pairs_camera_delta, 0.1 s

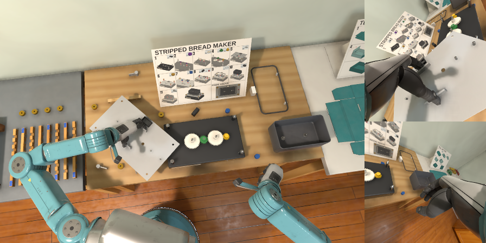R 284 195 916, 0 32 95, 69 -69 23, 26, tips 15 26 125, 24 67 126, 7 67 126. L -206 61 1096, 1 31 95, -65 73 -23, 95, tips 15 3 125, 21 -106 123, 4 -107 124. Base. Camera 1195, 0 -32 -95

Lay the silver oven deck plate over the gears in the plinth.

R: position x=+0 y=+0 z=+0 grip=+1 thumb thumb_x=+0 thumb_y=+1 thumb_z=+0 middle middle_x=+0 middle_y=+0 middle_z=+0 | L: position x=+0 y=-2 z=-5 rotation rx=-0.1 ry=-0.3 rz=+0.1 grip=-15 thumb thumb_x=+2 thumb_y=-52 thumb_z=-4 index index_x=-1 index_y=+32 index_z=+4 middle middle_x=+0 middle_y=+19 middle_z=+1 | base forward=+0 left=+0 turn_left=+0.0
